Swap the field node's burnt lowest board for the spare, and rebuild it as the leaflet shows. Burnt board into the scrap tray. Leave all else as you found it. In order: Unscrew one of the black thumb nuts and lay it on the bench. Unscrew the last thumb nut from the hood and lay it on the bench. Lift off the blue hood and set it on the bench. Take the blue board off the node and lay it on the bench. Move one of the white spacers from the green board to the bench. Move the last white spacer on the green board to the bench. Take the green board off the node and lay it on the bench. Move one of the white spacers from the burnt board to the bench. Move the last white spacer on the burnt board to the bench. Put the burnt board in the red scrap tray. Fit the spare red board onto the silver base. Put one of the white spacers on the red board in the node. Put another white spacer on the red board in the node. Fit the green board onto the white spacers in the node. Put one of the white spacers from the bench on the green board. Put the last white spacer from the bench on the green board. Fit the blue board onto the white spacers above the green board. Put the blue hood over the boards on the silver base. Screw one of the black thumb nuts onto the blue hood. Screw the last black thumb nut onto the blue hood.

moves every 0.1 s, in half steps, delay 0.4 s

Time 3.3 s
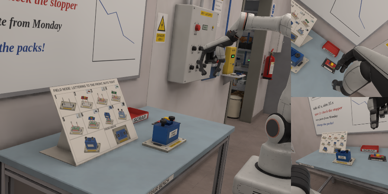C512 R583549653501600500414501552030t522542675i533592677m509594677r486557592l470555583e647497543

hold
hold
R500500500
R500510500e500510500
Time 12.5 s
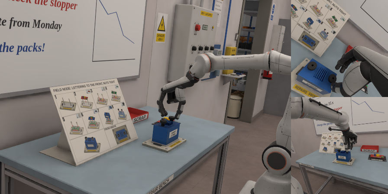C512 R536598622500600500415500552048t521528677i534597678m509597678r486557588l469557578e650526549

R487500453t507502500r500500503
R511500453t506498501
R532498466t504495502
R546500485t502490503
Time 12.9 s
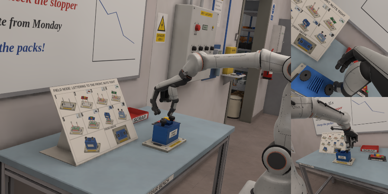C512 R527598622500600500415500552038t517538675i534598678m509597678r486557592l470555584e645526553

R547500509t498489502
R536500531t494490502
R517500546t491494501
R493500546t491500500
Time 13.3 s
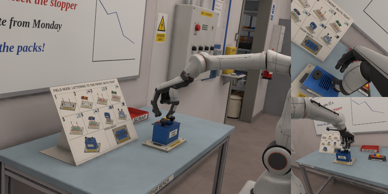C512 R532598614499600500415499553036t528540676i534598678m509597678r486557594l470555584e652527549

R470500538t494504499
R459500514t498506499
R456500489t501507499
R470498467t503505499
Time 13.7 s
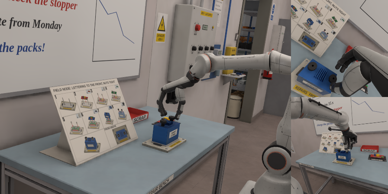C512 R536598622499600500415500552050t521526678i534598678m509597678r486557594l470555584e651526549

R488498455t507504500
R511498453t509498501
R533498463t507493502
R545500484t504488502
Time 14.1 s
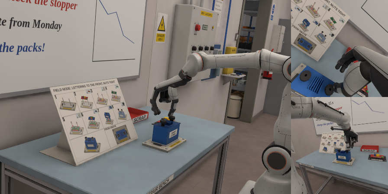C512 R527598622500600500415500552039t513537675i534598678m509597678r486557594l470555584e645526553

R550500509t499486502
R539500532499500498500t496489501
R517500546t492493501
R492500545t492499500
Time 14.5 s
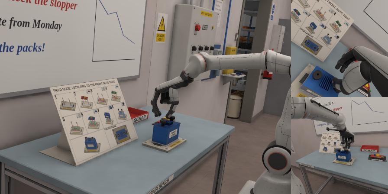C512 R532598614499600500415499552037t527539676i534598678m509597678r486557594l470555584e652527549

R471500535t494504500
R460500513t498507499
R459498490t501509499
R470498470t504509499
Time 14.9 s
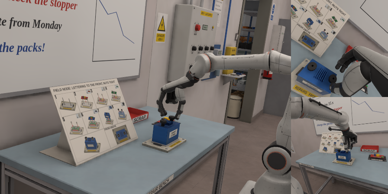C512 R536598622500600500415500552052t521524678i534598678m509597678r486557594l470555584e650526549

R485498454t508507500
R509498450t512502501
R533500460t510495502
R546500483t506490502
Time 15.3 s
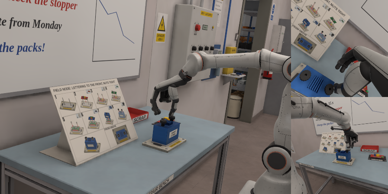C512 R528598622501600500414501552041t511535675i534598678m509597678r486557594l470555584e645526553

R549500508t500487502
R537500516t496489502
Rt492492501
Rt492497500
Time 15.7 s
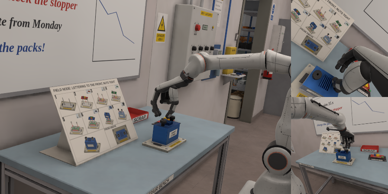C512 R532598614500600500415500552035t528541676i534598678m509597678r486557594l470555584e652526549

Rt494500499
Rt498503499
R503498515t500505500
R502498535t501505500
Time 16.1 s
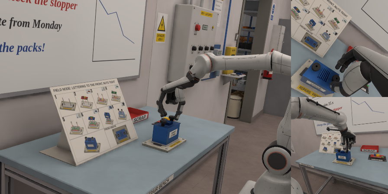C512 R536598616500600500415500553047t523529677i534598678m509597678r486557594l470555584e654527547

R490498541t500506500
R471500535t500509499
R459500514t501510499
R457498491t503509499
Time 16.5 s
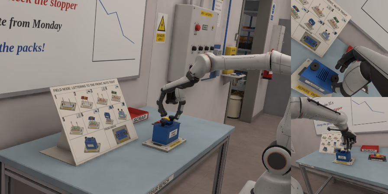C512 R537598619500600500415500552048t522528677i534598678m509597678r486557594l470555584e652527548

R468498468t505506499
R485498454
R512498458t503499500
R533498467t501496501
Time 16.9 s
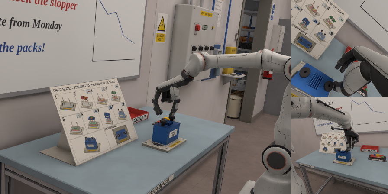C512 R529598623501600500415501552038t518538676i534598678m509597678r486557594l470555584e645526553

R544498487t499494501
R546498510t496491502
R534500532t493490502
R520500550t489492501
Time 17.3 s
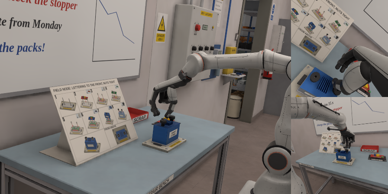C512 R530598615500600500415500553032t526544675i534598678m509597678r486557594l470555584e650526550

R492502549t488500499
R471500539t492505499
R460500516t497507499
R457498491t501506499
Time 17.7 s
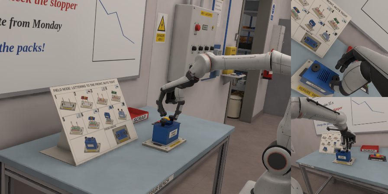C512 R537598619500600500415500553049t524527678i534598678m509597678r486557594l470555584e652527548

R470498470t503505499
R487498456t506503500
R511500453t507499501
R533500463t507495502
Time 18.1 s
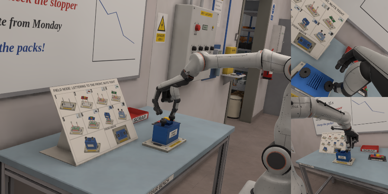C512 R529598623501600499415501552042t514534676i534598678m509597678r486557594l470555584e645526553

R546500485t504489502
R551500506t499486503
R544502511t494487502
R534504501t493492501
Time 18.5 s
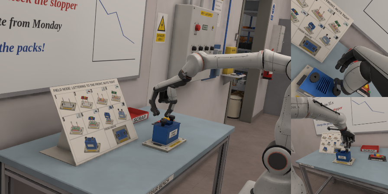C512 R529598615500600500415500552030t524546674i534598678m509597678r486557594l470555584e650526550

R521502495t496499500
Rt499504499
R502500499t500505499
hold
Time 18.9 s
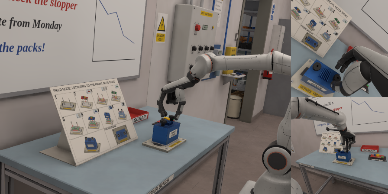C512 R538598615499600500415500553045t522531677i534598678m509597678r486557594l470555584e656527546

Rt500502500
hold
Rt500503500i500496500m500496500
Rt500505500i500495500m500495500
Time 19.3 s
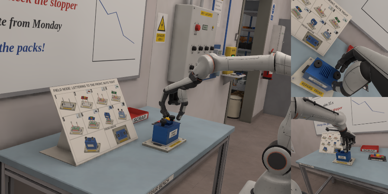C512 R539598615500600500415500553041t521535677i534598678m509597678r486557594l470555584e656527545

Ri500495500m500495500
Rt500504500i500495500m500495500
Rt500504500i500495500m500495500
Rt500504500i500495500m500495500
Rt500504500i500495500m500495500
Rt500499500i500495500m500495500
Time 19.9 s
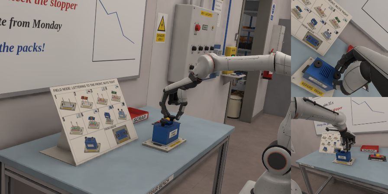C512 R539598615500600500415500552031t522540677i534592678m509592678r486557594l470555584e656527545

Ri499500500m500498500
Rt500507499i499498499m500498499r500500499
Rt501515496i499495498m500496497r500500496l500501497
Rt501520494i499491497m500493496l501501496
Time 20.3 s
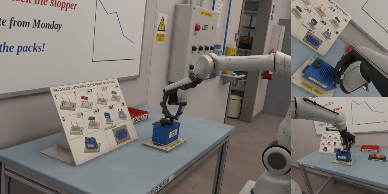C512 R539598615500600500415500552022t522543677i534587678m509586678r486557594l470555584e656527545

Rt501518495r500500496
R503496501i498490497m500492497r500500496l501501496
R503494501500494500500r500500496
R501494502500474500500r500501496l500501497
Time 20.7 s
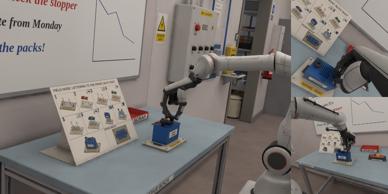C512 R539598615500600500415500552020t522545676i534587678m509585678r486557591l470556582e656527545

R501498502500456500500r500501496l500501497
R501500502500450500500
R501500502500450500500r500501496l500501497
R501498502498446501500
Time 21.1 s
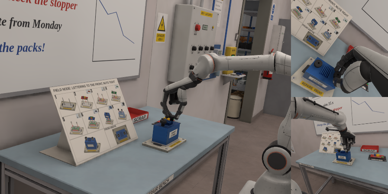C512 R539598614500600500413500548019t522545676i534587678m509585678r486557586l470557578e656527545

R501498502497442499500
R501500502497440499500r499502498l500501498
R501502502497434499500
R501500502497426499500
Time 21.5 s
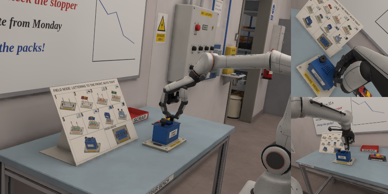C512 R539597614500600501401500512019t522545676i534587678m509585678r486558582l469558574e650526549

R501500502497422499500r500502499
R501500502498418497500
R501500502498414497500
R500502500498436497500
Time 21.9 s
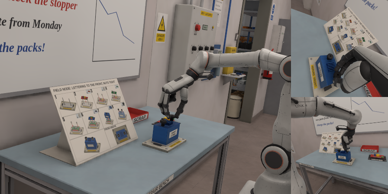C512 R539597614499600501407500464019t522545676i534587678m509585678r486560580l469560572e639526559

R500500500497472495500
hold
R503500501
hold
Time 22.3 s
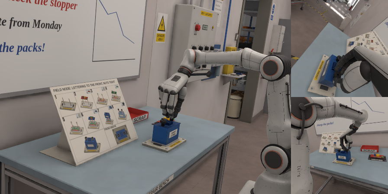C512 R539597615498600501445500417019t522545676i534587678m509585678r486561579l469560572e626530572

hold
hold
hold
R504498499
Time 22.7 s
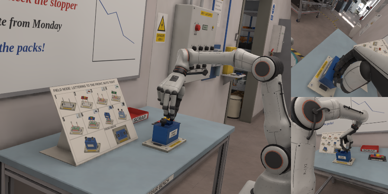C512 R539598615500600500450500413019t522545676i534587678m509585678r486561579l469560572e624531573

hold
hold
R503496501
R505478504
R508462509500502500500
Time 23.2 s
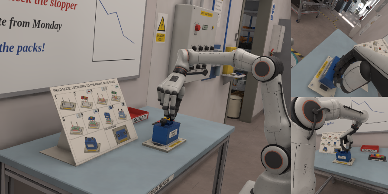C512 R539598615500600500450500413019t522545676i534587678m509585678r486561579l469560572e624531573

R512466514500512500500
R510486515500524500500
R514498520500532500500
R519504524501536502500
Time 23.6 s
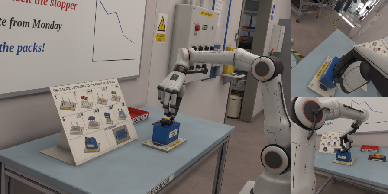C512 R540593616500600500449500414019t522545676i534587678m509585678r486561579l469560572e625531573

R520506525501538502500
R518508526501538502500
R519510528501538502500
R520512530501536502500
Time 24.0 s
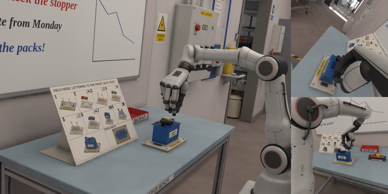C512 R543592620500600500431500427019t522545676i534587678m509585678r486561579l469560572e629529571

R522520531503536501500
R523530533503536501500
R520538530501536502500
R519548528503536501500
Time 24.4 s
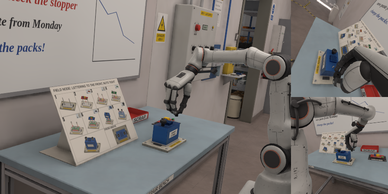C512 R546595626500600499414499449019t522545676i534587678m509585678r486561579l469560572e635528566

R518556526503536501500
R518562526503536501500
R517562525503536501500
R515554521503532501500
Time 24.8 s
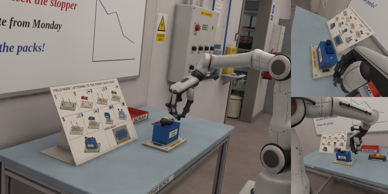C512 R550603633500600499403500475019t522545676i534587678m509585678r486561579l469560572e638527562

R512544514503520501500
R508536509503508501500
R504528502
R502518499
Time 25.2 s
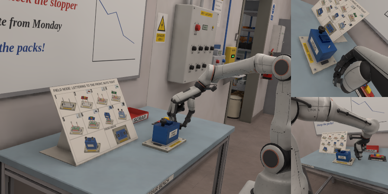C512 R554616639500600499400500501019t522545676i534587678m509585678r486561579l469560572e640526560

R502510499
hold
hold
Rt501512497i499493498m499494498
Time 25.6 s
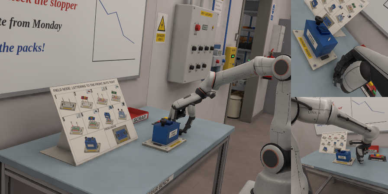C512 R555623640500600499400500505019t522545676i534587678m509585678r486561579l469560572e640526561

Rt500504499i500497499m500498499
Rt500499500i500501500m500501500
Rt500499500i500502500m500502500
Rt500499500i500502500m500502500
Rt500498500i500502500m500502500
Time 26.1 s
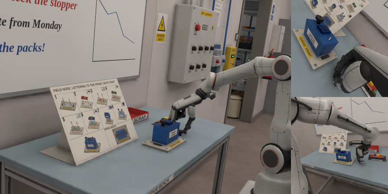C512 R555623640500600500400500505020t521545676i534587678m509585678r486561579l469560572e640526561

Rt500494500i500506500m500507500r500499502l500499502
Rt500491500i499508500m500510500
Rt500495500r500497508l501497507
Ri500503500r500498505l501498504
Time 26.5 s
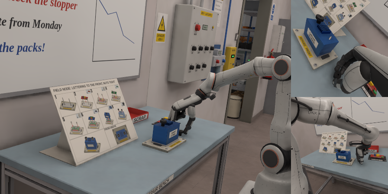C512 R555623640500600500400500505024t521543677i534589678m509587678r486561579l469560572e640526561

Rr500496506l501498508
Rr500499507
R500494500l501499506
R500474500r500501504
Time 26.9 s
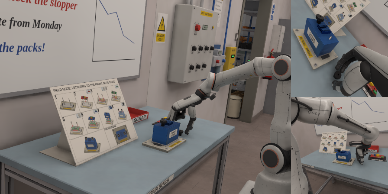C512 R555623640500600500400500505040t521536677i533597678m509597678r486558586l469557578e640526561

R499452498
R497440492500504500500
R491438484500510500500
R485438471500522500500
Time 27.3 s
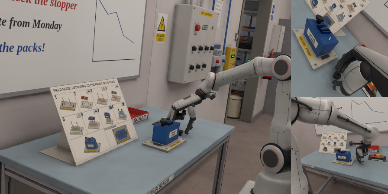C512 R555621640500600500400500505040t521536677i534597678m509597678r486557593l470555584e640526560

R478438461500532500500
R477444460501534502500
R476450458501536502500
R470456450500534500500
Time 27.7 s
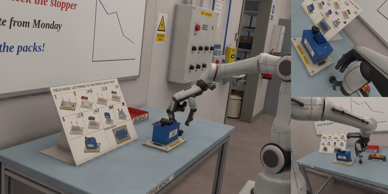C512 R553608637500600500401500514040t521536677i534597678m509597678r486557593l470555585e644526554

R466460443500534500500
R468470447500536500500
R475482457500536500500
R474488459500536500500
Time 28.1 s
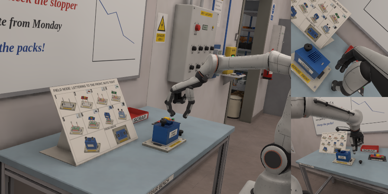C512 R547597627500600500408500540040t521536677i534597678m509597678r486557593l470555585e652527546

R472490456498534501500
R472488452498536501500
R473490453500536500500
R471490454500536500500
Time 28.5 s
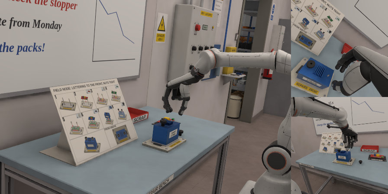C512 R541593617501600500423500564040t521536677i534597678m509597678r486557593l470555585e657527545

R470490453500536500500
R474494455499534498500
R477502460499534498500
R481518469499526498500
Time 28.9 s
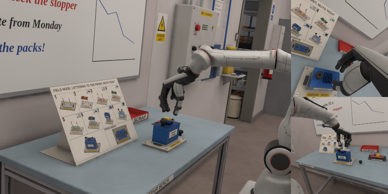C512 R534590606499600500444499583040t521536677i534597678m509597678r486557593l470555585e656527550

R487532477497514499500
R495542489496506498500
R501542497
R500526500
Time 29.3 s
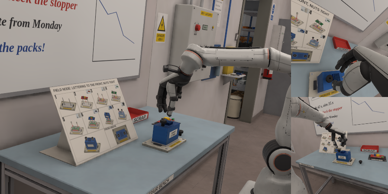C512 R529590598499600501466498594040t521536677i534597678m509597678r486557593l470555585e648526553

hold
R503498501
hold
Rt500503500i500497500m500498500
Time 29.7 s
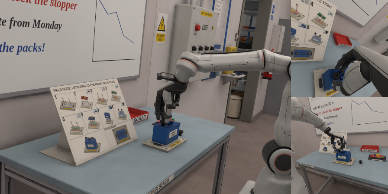C512 R528599596500600500469500595040t521536677i534597678m509597678r486557593l470555585e645526553

Rt500505500i500494500m500495500
Rt500505500
Rt500504500i500494500m500495500
Rt500504500i500494500m500495500
Rt500504500i500494500m500495500
Rt500504500i500494500m500495500
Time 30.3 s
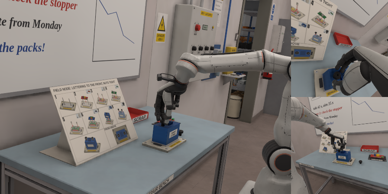C512 R528599596500600500469500595033t521539677i534593678m509594678r486557593l470555585e645526553

Rt500499500i500499499m500495500
Rt500501500i499497499m500499500
Rt500509497i499494498m500498498r500500499l500500499
Rt501516496i498491498m500495497r500500496l501500496
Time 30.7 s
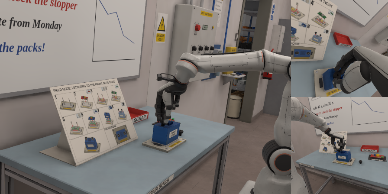C512 R528598596500600500469500595023t522543677i534587679m509587678r486557593l470555585e646526553

hold
R501498502500494500500t501513497r500500496l501501496
R501500502500464500500r500500496l501501496
R503500501500432500500r500500496
R503500501499428503500t502515496r499501496l500501497
R503500501499436503500t502516496i499490497m500494498r499501496l500501497
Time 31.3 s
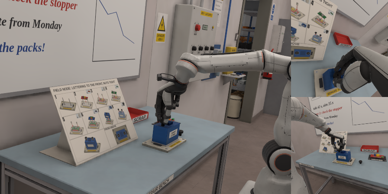C512 R528598596500600500468500595020t521545676i534586679m509586677r486557590l470555581e646526553

R503500501499444503500t502518495r500501496l500501497
R503500501499460503500t502519494i498489496m499493497r500501497l500501497
R501500502499482503500r500502498
Rr499502498l500501498
